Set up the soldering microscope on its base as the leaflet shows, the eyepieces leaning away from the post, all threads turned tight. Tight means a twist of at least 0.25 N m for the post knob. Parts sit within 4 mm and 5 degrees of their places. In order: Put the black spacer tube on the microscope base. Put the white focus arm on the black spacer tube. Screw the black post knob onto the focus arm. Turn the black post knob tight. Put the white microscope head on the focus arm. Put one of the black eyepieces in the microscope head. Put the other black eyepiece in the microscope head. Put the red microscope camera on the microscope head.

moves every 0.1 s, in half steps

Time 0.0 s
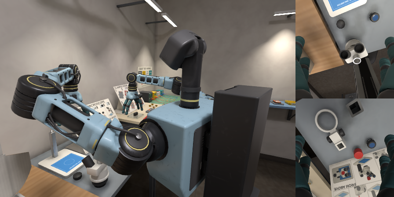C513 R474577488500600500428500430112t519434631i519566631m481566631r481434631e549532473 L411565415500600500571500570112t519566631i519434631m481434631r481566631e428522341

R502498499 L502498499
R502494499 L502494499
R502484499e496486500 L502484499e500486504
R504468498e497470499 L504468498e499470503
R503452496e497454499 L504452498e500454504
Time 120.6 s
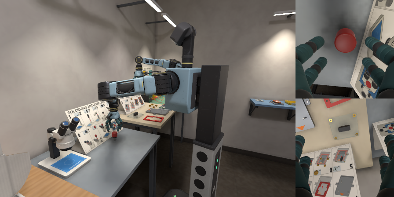C513 R480547574500600500438500422112t519434631i519566631m481566631r481434631e556503569 L437617504500600500404500528058t519537631i519463631m481463631r481537632e448535433

hold
hold
hold
L500512500t500495500i500505500m500505500r500495500
L500526500499500498500
L500544500t500495500i500505500m500505500
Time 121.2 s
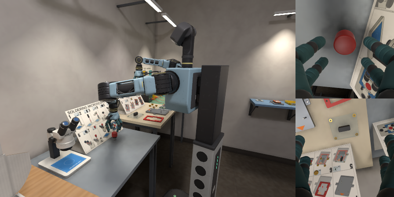C513 R480547574500600500438500422112t519434631i519566631m481566631r481434631e556503569 L437619504500600500404500528052t519533631i519466631m481466631r481534632e448536433

L502552499t500495500i500505500m500505500r500495500
L502548499t500495500i500505500m500505500r500495500
L504536498t500495500i500505500m500505500r500494500
L502520499t500495500i500505500m500505500r500494500
Lt500495500i500505500m500505500r500494500
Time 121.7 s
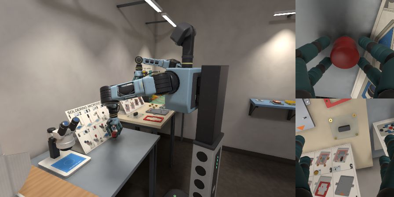C513 R480547574500600500438500422112t519434631i519566631m481566631r481434631e556503569 L437628504501600499404501528038t519526631i519472631m481472631r481527632e450541436

Lt500494500i500505500m500506500r500494500
Lt500494500i500505500m500506500r500494500
Lt500494500i500505500m500506500r500494500
Lt500494500i500505500m500506500r500494500
Lt500500499i500505500m500501500r500494500
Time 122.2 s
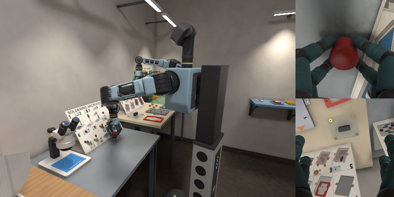C513 R480547574500600500438500422112t519434631i519566631m481566631r481434631e556503569 L437629504501600500404501528024t519519632i519479631m481479632r481520632e450541436

Lt500496499i500505499m500506498r500494498
Lt500491497i500512496m500514495r500487495
Lt500486495i500519492m500522491r500480491
Lt500486494i500521491m500523490r500479490
Lm500522491
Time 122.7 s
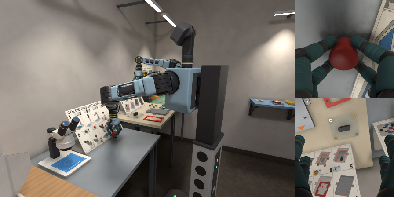C513 R480547574500600500438500422112t519434631i519566631m481566631r481434631e556503569 L437629504501600500404501528019t519516630i519481631m481481631r481517631e450541436

Lt499488495
hold
hold
L498478492500498500500
L492458484
L476432465500494500500
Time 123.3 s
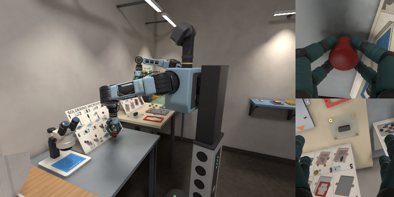C513 R480547574500600500438500422112t519434631i519566631m481566631r481434631e556503569 L437627503501600500404501527018t519516630i519481631m481481631r481517631e449539434

L462418447500492500500
L452406435500488500500
L448404428500488500500
L447404426500488500500
L447404426500488500500
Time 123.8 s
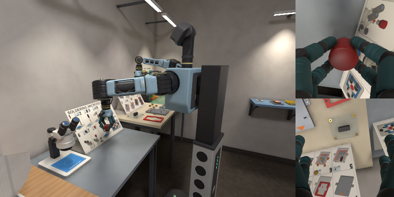C513 R479547574500600500438500422112t519434631i519566631m481566631r481434631e556503569 L426607490500600501402500520018t519516630i519481631m481481631r481517631e446530418

L447404426499488498500
L447404426497486499500
L447404426497486499500
L447404426498488501500
L447404426500488500500
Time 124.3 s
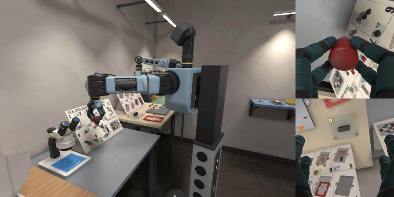C513 R479547574500600500438500422112t519434631i519566631m481566631r481434631e555503569 L414587474500600501401500510018t519516630i519481631m481481631r481517631e448523404

L447406426500488500500
L446408424500486500500e510470470
L444414420498486501500
L439422414498486501500
L435434410498488501500
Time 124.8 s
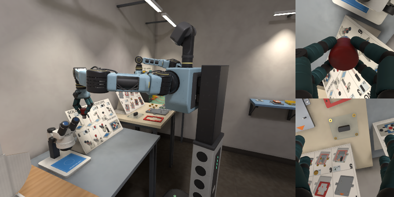C513 R479547574500600500438500422112t519434631i519566631m481566631r481434631e555503569 L402568457499600501400499500018t519516630i519481631m481481631r481517631e450517396

L431454403500488500500
L430472401500488500500t499489496i501521491m501522491r501480491
L436492409498488501500
L445506422498490501500
L464520446
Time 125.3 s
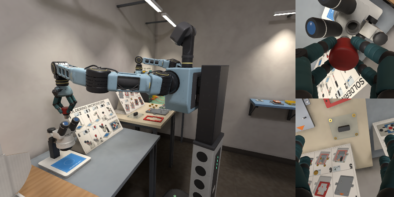C513 R479547574500600500438500422112t519434631i519566631m481566631r481434631e556503569 L388562439500600501400500492018t519516630i519481631m481481631r481517631e451517394

L480526470498496501500
L494520487
L500508496
hold
hold
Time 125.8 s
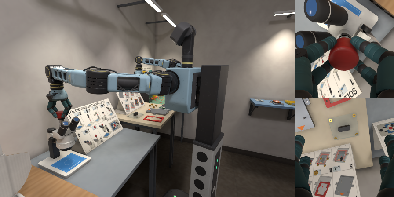C513 R479547574500600500438500422112t519434631i519566631m481566631r481434631e556503569 L384566433500600500401500490018t519516630i519481631m481481631r481517631e451518394

hold
hold
hold
L505498502
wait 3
L504504503505500502500
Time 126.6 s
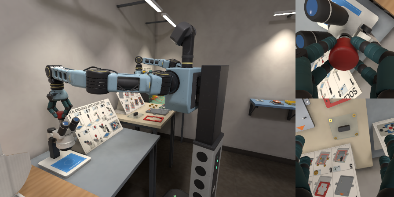C513 R479547574500600500438500422112t519434631i519566631m481566631r481434631e556503569 L384566433500600500401500490018t519516630i519481631m481481631r481517631e451518394

L504510503509500504500
L504514503509500504500
L504512500
L504508500
hold
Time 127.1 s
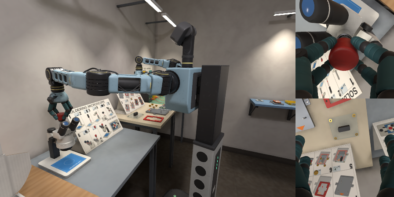C513 R480547574500600500438500422112t519434631i519566631m481566631r481434631e555503569 L385569433498600505401498490018t519516630i519481631m481481631r481517631e452519392

hold
hold
L501512502
L501522502
L501528502i501521491m501522491r501480492
L501520502i501521491m501522491r501480492
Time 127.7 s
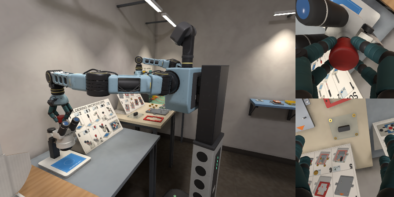C513 R479547574500600500438500422112t519434631i519566631m481566631r481434631e555503569 L384573434498600505401499490018t519516630i519481631m481481631r481517631e452520392

L503512501i501521491m501522491r501480491
Li501521491m501522491r501479491
Li501521491m501522491r501479491
Li501520491m501522491r501479491
Li501520491m501522491r501479491
Lt499492498i501516494m501516494r501484494
Lt500497499i500505498m500506498r500495498
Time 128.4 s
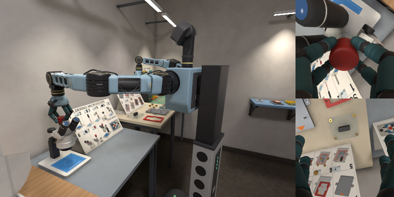C513 R480547574500600500438500422112t519434631i519566631m481566631r481434631e555503569 L384574434498600505401498490019t519516630i519481630m481481631r481517631e452520392

Lt500501500i500499500m500499500r500501500
Lt500503500i500497500m500497500r500503500
Lt500505500i500495500m500495500r500505500
Lt499515500i500486500m500486500r500515499
Lt499515500i500485500m500485499r500513499
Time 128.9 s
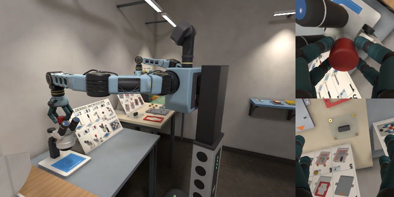C513 R479547574500600500438500422112t519434631i519566631m481566631r481434631e555503569 L384574434498600505401498490028t520521631i519477630m481477631r481522631e452520392

Lt499509500i500492501m500492500r500508500
Li500499500m500499500
hold
hold
Li500501500
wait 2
L504476500
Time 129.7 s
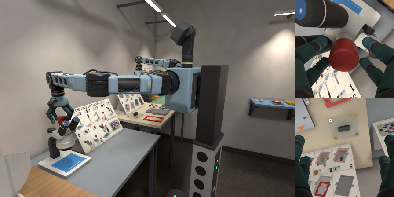C513 R479547574500600500438500422112t519434631i519566631m481566631r481434631e555503569 L384574434498600505401498490049t518533631i519468631m481468631r481532631e452520392

L511454504
L531434522
L559434546497500499500
L584450570e505482493
L598472583496500497500
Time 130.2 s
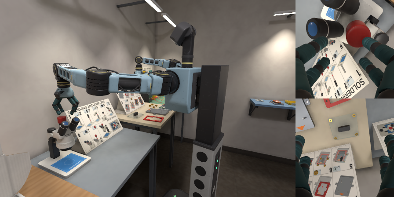C513 R479547574500600500438500422112t519434631i519566631m481566631r481434631e556503569 L392563440497600504401498490048t518533631i519468631m481468631r481532631e453518390

L605494588
L606508590497500495500
L606518590497500495500
L605522588
L598522583498502496500
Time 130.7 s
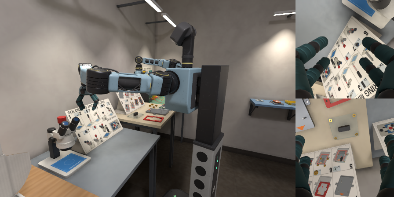C513 R479547574500600500438500422112t519434631i519566631m481566631r481434631e555503569 L413564459499600501401499490048t518533631i519468631m481468631r481532631e452517392

L590522576498500496500
L573518560498500496500
L552512541
L529506521
L513502509
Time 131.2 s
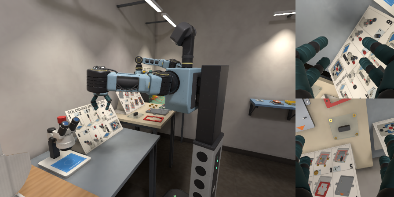C513 R479547574500600500438500422112t519434631i519566631m481566631r481434631e555503569 L427568471500600500401500490048t518533631i519468631m481468631r481532631e450517398

hold
hold
hold
hold
hold
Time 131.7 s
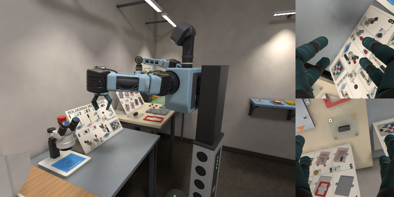C513 R479547574500600500438500422112t519434631i519566631m481566631r481434631e555503569 L428568472500600500401500490048t518533631i519468631m481468631r481532631e450517398

hold
hold
hold
hold
hold
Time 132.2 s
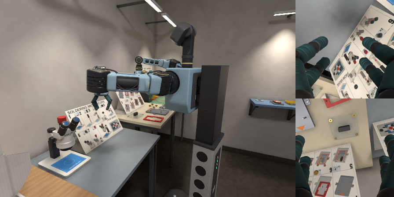C513 R479547574500600500438500422112t519434631i519566631m481566631r481434631e555503569 L428568472500600500401500490048t518533631i519468631m481468631r481532631e450517398

done
